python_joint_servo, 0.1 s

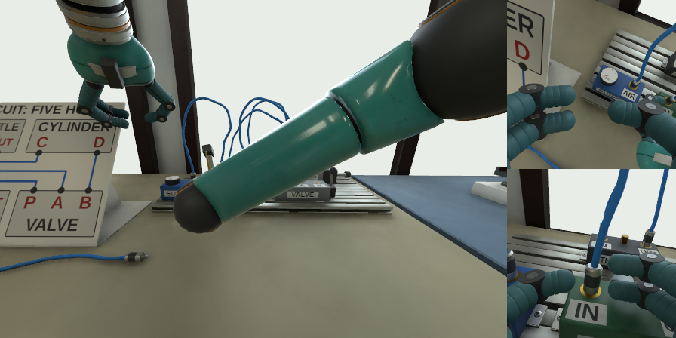R joints 96 11 -105 73 -1 -76 -158, 644 99 82, 99 9 -14, 12 -98 17, 25, tips 0 -21 129, 12 20 131, -12 20 130. L joints 129 67 -110 124 -117 77 23, 532 224 224, 64 28 -72, 42 -91 1, 24, tips 0 21 129, 12 -20 130, -12 -20 130. Torso joints 460. Base. Camera 200 2 232, 96 2 -29, 2 -100 0
right.servo_j([1.671, 0.189, -1.841, 1.270, -0.013, -1.326, -2.760])
right.gripper.move(0.025)
right.move_thumb(0.000, -0.021, 0.129)
right.move_index(0.012, 0.020, 0.131)
right.move_middle(-0.012, 0.020, 0.130)
left.servo_j([2.254, 1.168, -1.921, 2.162, -2.038, 1.343, 0.410])
left.gripper.move(0.024)
left.move_thumb(0.000, 0.021, 0.129)
left.move_index(0.012, -0.020, 0.130)
left.move_middle(-0.012, -0.020, 0.130)
torso.move(0.460)
base.move(0.000, 0.000, 0.000)

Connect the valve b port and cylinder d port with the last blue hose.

right.servo_j([1.694, 0.297, -1.872, 1.466, -0.081, -1.308, -2.728])
right.gripper.move(0.024)
right.move_thumb(0.000, -0.021, 0.130)
right.move_middle(-0.012, 0.021, 0.130)
left.servo_j([2.251, 1.219, -1.911, 2.146, -1.968, 1.273, 0.275])
left.move_thumb(0.000, 0.022, 0.129)
left.move_index(0.012, -0.021, 0.131)
left.move_middle(-0.012, -0.020, 0.131)
